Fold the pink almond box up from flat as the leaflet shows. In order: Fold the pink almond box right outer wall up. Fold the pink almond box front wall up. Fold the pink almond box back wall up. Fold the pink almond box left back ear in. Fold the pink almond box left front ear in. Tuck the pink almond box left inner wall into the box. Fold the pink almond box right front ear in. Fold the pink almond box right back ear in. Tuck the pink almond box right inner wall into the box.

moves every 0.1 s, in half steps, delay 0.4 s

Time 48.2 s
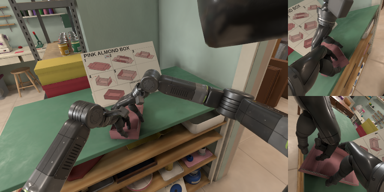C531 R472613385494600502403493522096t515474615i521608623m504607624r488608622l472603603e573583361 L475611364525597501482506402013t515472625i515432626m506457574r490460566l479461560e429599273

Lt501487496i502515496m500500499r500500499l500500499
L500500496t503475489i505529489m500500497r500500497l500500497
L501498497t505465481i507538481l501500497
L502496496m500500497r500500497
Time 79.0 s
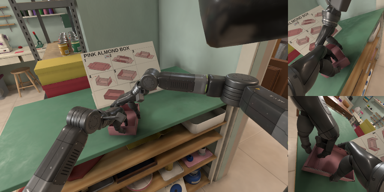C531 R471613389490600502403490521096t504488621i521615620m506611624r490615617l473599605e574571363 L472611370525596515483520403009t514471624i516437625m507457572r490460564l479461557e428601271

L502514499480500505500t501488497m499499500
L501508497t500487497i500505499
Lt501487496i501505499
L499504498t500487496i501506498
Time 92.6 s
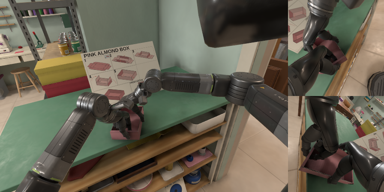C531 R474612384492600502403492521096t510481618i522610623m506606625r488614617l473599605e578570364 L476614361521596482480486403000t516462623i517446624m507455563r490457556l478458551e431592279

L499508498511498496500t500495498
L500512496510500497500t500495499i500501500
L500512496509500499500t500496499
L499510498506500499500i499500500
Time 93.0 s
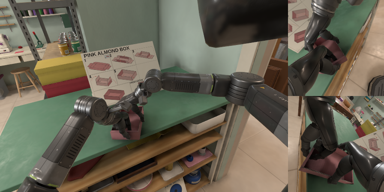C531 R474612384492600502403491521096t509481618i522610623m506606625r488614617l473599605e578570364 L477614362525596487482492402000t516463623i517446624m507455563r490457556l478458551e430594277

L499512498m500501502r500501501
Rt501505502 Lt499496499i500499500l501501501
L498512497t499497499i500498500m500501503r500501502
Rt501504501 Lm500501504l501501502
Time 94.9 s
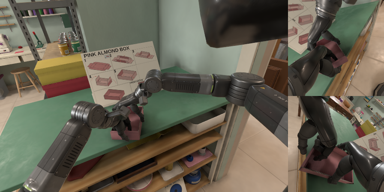C531 R474612384491600502403491521096t510482618i522610622m506607625r488614617l473599605e578570364 L476614362527596495482500402013t515473624i515432626m506457571r490460566l479461558e428596274

hold
Lr500500499
Li500502499
hold
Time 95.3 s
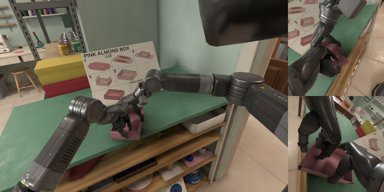C531 R474612383492600502403491521096t510482618i522610623m506607625r488614617l473599605e578570364 L476610362527596495482500402014t515474624i515432626m507456575r490459567l479461560e428594274

L501500497
hold
Li500501500
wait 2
L500508500500500504500t500499500
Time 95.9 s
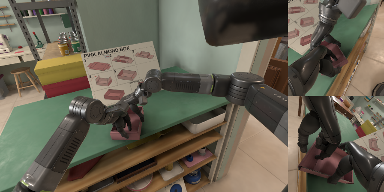C531 R474612383492600502403491521096t510482618i522610623m506607625r488614617l473599605e578570364 L477610362527596495482500402014t515474624i515433625m507456574r490460566l479461560e428594274

L502518503498500508500t501493499i501506499m500500499r500500499l500500498
L503522505486500508500m500500498r500500498
L502520503475500508500m500500497r500500497l501500498
L500512500481500504500t500495499i500504499
L501504497t500494499i500505499l500500499
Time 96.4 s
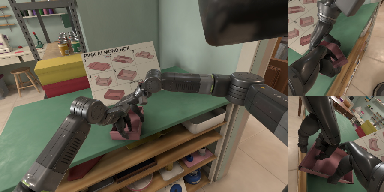C531 R474612383492600502403491521096t510482618i522610623m506607625r488614617l473599605e578570364 L477611362525597495482500402013t515473624i515433625m507456574r490460566l479461560e428594275

L500502496498500501500t500493498i501505499m500500499l500500499
L500500496t500492498i501505499r500499499l500500499
L500498496t500491498i501506499m500500499l500500499
L500496496t500491497i500506498m500500499r500500498
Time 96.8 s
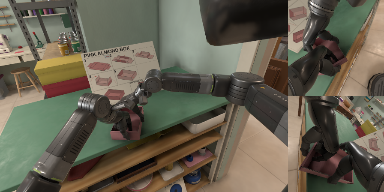C531 R474612384491600502403491521096t510482618i522610623m506607625r488614617l473599605e578570364 L477615362521596483482486403005t516468623i516439624m507456571r490460563l479461558e431591279

L499494498t501489497i501507498m500500498l500499499
L499494498t501488496i501508497r500500499
L501492497t501487496
Lt501485495i501507498m500501498r500499499l501500499
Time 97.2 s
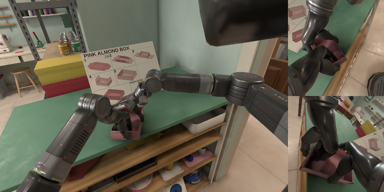C531 R474612384492600502403491521096t510482618i522610623m506607625r488614617l473599605e578570364 L477615362521596482482486403000t516465623i517443624m507456571r490459562l478461556e431591279

Lt501484494i501508497
R501504497 L499494498t502483494i502510497
Lt502481493i502512496m500501499l500500499
Lt502480492i502513495r500500499
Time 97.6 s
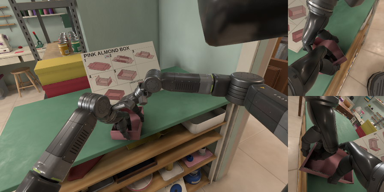C531 R474612383492600502403492521096t510482618i522610623m506607625r488614617l473599605e578570364 L477615362521596482482485403000t516464623i517446623m507455569r490459561l478460556e431591279

L499496498502500499500t502479492i502516493m500500499
L499498498505498497500t502478491i503517492m500500498r499499498l500499499
L499500498507498496500t502480492i503514494m500500497r499499498l500499498
L498502497509500495500t502484494i502511496m500500497r500499497
L502504496509502495500t500487495i498509496l500499498
L501508497508500498500t500489496i499507497m500499498r500499498
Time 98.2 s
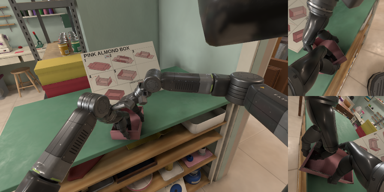C531 R474612384492600502403492521096t510482618i522610623m506607625r488614617l473599605e578570364 L477615361521596482482486403000t516462623i516446624m507456567r490458560l479460554e431591279

L501512497509500499500t500490497i500505498
L498512497504500500500t501491497i501504499
L498514497t501492497i501503499
L499516498t500492498
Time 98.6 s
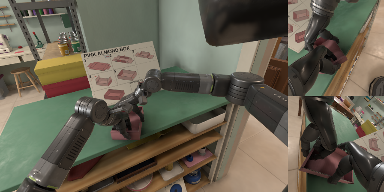C531 R474612384492600502403492521096t509482618i522610623m506607625r488614617l473599605e578570364 L477615361524596488482492402000t517462623i518446624m507456564r490457557l478459552e430594276

Li500502499
L498514497t500492498
Lt500492498
Li500501500
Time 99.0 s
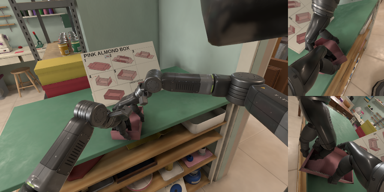C531 R474612384491600502403491521096t509482618i522610623m506607625r488614617l473599605e578570364 L477615362525597493482497402000t517463624i517446624m507454562r490457556l478458551e429596275

hold
Lt500494498i500501500
Lt500498500i500501500m500500501
L499512498t500501500i500500499
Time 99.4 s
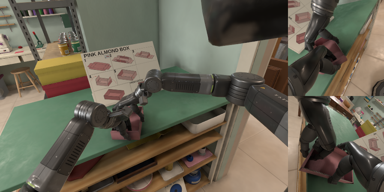C531 R474612384491600502403491521096t509482618i522610623m506607625r488614617l473599605e578570364 L477616362525597493482497402000t517463624i517446624m507454561r490457556l478458551e429596275

L499508498t500501500i500499500
L499504498t500501500i500498500m500500501
L500498496
L500490496m500501502r500500501
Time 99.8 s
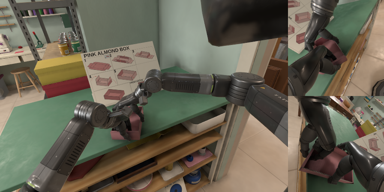C531 R474612384491600502403491521096t509482618i522610623m506607624r488614617l473599605e578570364 L477616362524597492482497402000t517464624i516445624m507454561r490457556l478458551e429596275

L501480497t500500499
L501476497i500501500
L501484497
hold
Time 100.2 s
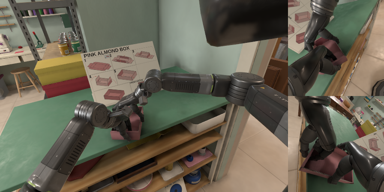C531 R474612384491600502403491521096t510482618i522610623m506607625r488614617l473599605e578570364 L477616362524597492482496402002t517466625i517444624m507454561r490457556l478458551e429596275

L499498498i500503499
Lt500499500
hold
Li501503498
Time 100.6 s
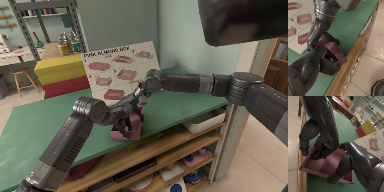C531 R474612384492600502403492521096t510482618i522610623m506607625r488614617l473599605e578570364 L477613362525597492482496402003t517467624i516442625m507455563r490457557l478458551e429594276

Rt499502501i500498500m500498500 L500500496t499497500i500501500m499502511r500503509l501503508
R501502497t500499500i500501500m500499500l500501500 L500504496498500501500t499493498i500504499m499502508r500503506l501503506
R501500497m500501500r500501499 L500508496m500501503r500501502l501501502
R501498497t499499499i500502499m500502499r500502499l500501499 L499508498497500499500i501505498m500500497
R503496501t501498499i500504498m500503498r500503498l500502499 L499506498i501503499r500500497
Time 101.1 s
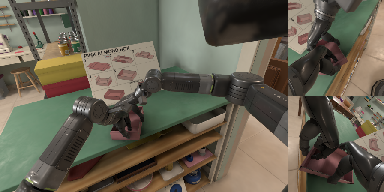C531 R474612384492600502403492521096t510482618i522610623m506607625r488614617l473599605e578570364 L477612362525597492482496402003t517467624i516443624m507455563r490457557l478458551e429594276

R501496506t502497499i500506497m500503498r500504498 Lt500496499m500500497r500500497l500499498
R501498518t506491496i500513490m499512493r500509494l500509495 Li500502500m500500497l500499498
R503498533t503486491i499517487m498517489r500513490l499518486 Lr500499498l500499498
R505498539t505488491i499513488m498513491l497520482 Lm500499498r500499498l500499498
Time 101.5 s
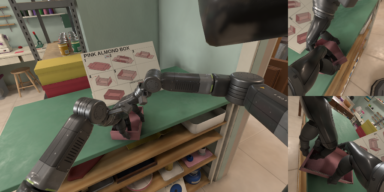C531 R474612383492600502402492521096t510480618i522611622m506608624r488614617l473600605e578570364 L477614361525596490482495402000t516463623i516445624m507457569r490459561l479460555e429594276

R505496536i500507494m499509493 Li500503499
R504496526t502499498i500501498m499504496r500501499 Lr500499499
R502498511 Lt500495499
Lm500500499
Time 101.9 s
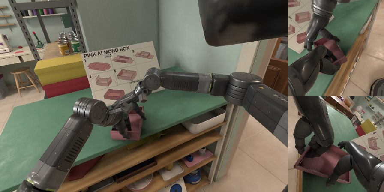C531 R475612388493600501402493520096t514471614i522622615m506619617r487624611l473609599e577570364 L477614361525596490482495402000t516463623i517445624m507457565r490459558l479459553e429594276

Rt498501499
hold
Rt499500500 Li500504499
hold
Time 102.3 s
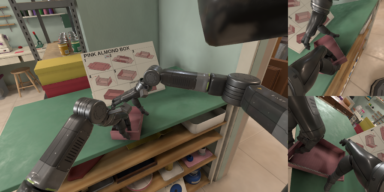C531 R475612394493600501402493520096t517465609i521628608m504628610r487629606l470621588e576570363 L477614361525596490482495402000t516463623i516446624m507455564r490458557l478458552e429594276

R498496497
hold
hold
hold
L501504497503500501500
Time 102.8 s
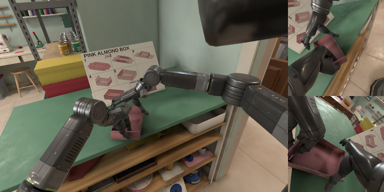C531 R475612394493600501402493520096t515465608i521628608m504628610r487629606l470621588e576570363 L477614361525596490482495402000t516463624i516446624m507455563r490458557l478458552e429594276

L499508498t501496499i501503499m500500501
L499510498503502501500i500502499l500501501
L499508498m500500502r500500501
hold
Lt499496499l501500501
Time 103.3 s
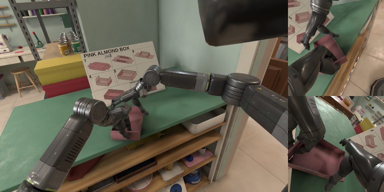C531 R475611394493600501402493520096t515465608i521628608m504628610r487629606l470621588e575570363 L477614361525596491482495402000t516463624i516446624m507456563r490458557l478458552e429595275

Lt499497499i500502500m500500502r500500501
hold
hold
hold
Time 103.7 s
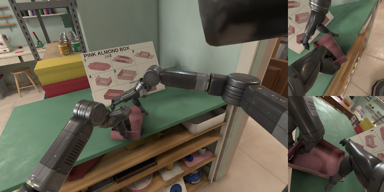C531 R475611394493600502402493520096t515465608i521628608m504628610r487629606l470621588e575570363 L476615361524597492481497402000t517464624i516446624m507456564r490458557l478459552e429595275

hold
L502508499500498496500
L500512500498498492500
L499516498497500490500t500496499
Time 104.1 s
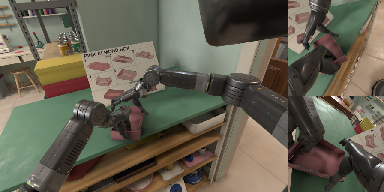C531 R475611394493600501402493520096t515465608i521628608m504628610r487629606l470621588e575570363 L476615361524597492481497402000t517464624i516445625m507456564r490458559l479459553e429595275

L499518498497500490500
R500498500 L499518498
Lm499501503
L498518497i500501500r499501502
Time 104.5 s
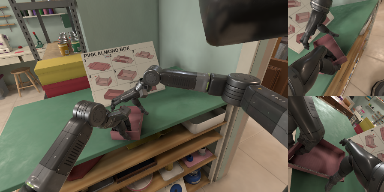C531 R475611394493600502402493520096t515465608i521628608m504628610r487629606l470621588e575570363 L477615362527596492482497402000t517464624i516446625m507455564r490458558l479459553e429596275

hold
Lt499495499i500501499
hold
Lt499496499m500500502r500500501
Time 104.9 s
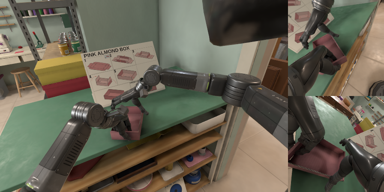C531 R475611394493600502402493520096t515465608i521628608m504628610r487629606l470621588e575570363 L477616362530595491481497402000t516465624i516446624m507455563r490457557l479459553e429597274

Lt500499499i500500501m500500501
Lt501500500i500499501r500500501
L498518497t501501500i500498501m500500501r500500501
Lt500502500r500500501
Lt500502500i499497500
Lt500502500
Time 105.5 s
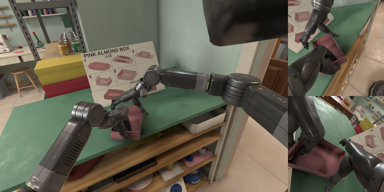C531 R475611394493600501402493520096t515465608i521628608m504628610r487629606l470621588e575570363 L477616362530595491481497402000t516465624i516446624m506456563r490458557l479459553e429597275

Li499497500
Lt500499500m499500503
Li500498500r499501502
Li500498500m499501504r499501503
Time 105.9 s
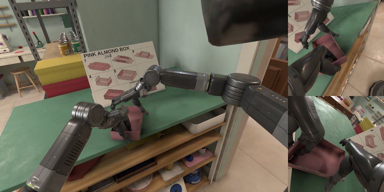C531 R475611394493600501402493520096t515465608i521628608m504628610r487629606l470621588e575570363 L477616362530595491481497402003t516468624i516445625m507455562r490458556l479459553e430597275

hold
hold
Li500501500m500500504
Lr500500503
Lm500500505
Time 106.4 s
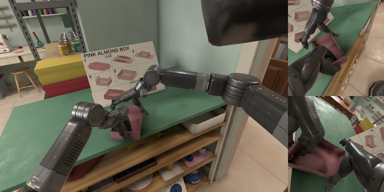C531 R475611394493600502402493520096t515465608i521628608m504628610r487629606l470621588e575570363 L477616362530595491481497402004t516468624i516442625m506455562r490458556l478459553e430597275

L497512495
L499508494r500500503
L500508496
L500506496
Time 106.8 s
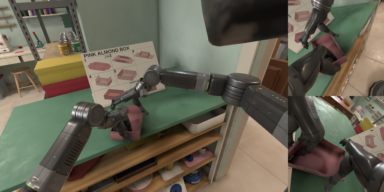C531 R475611394493600502402493520096t515465608i521628608m504628610r487629606l470621588e575570363 L477616362530595491481497402004t516468624i516442625m506456562r490458557l478459553e429597274

L500504496
hold
L500504496
L500502496
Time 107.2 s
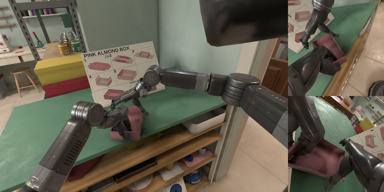C531 R475611394493600501402493520096t515465608i521628608m504628610r487629606l470621588e575570363 L477616362530595491481497402003t516468624i516442625m506456564r490458558l478459553e429597275

L501500497m500499502r499500500
L501498497m500499501
L501496497r500500499
L501492497r500500499
L501492497
Lt499500500i499497500m500500502r500500502l500500502
Lm500502504r500500503l500500503
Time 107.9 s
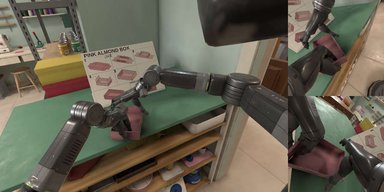C531 R475611394493600501402493520096t515465608i521628608m504628610r487629606l470621588e575570363 L477615362531595490482496402004t516468624i516442625m506455565r489458559l478459553e429596275

Lt499501500i499497501m500500504r500499503l501502505
Lt499503500i499496501m500500502r500500502l501502503
L499496498t499506500i499494500m500500502r500500502l501501503
L500494500i500495500m500500502l500500502
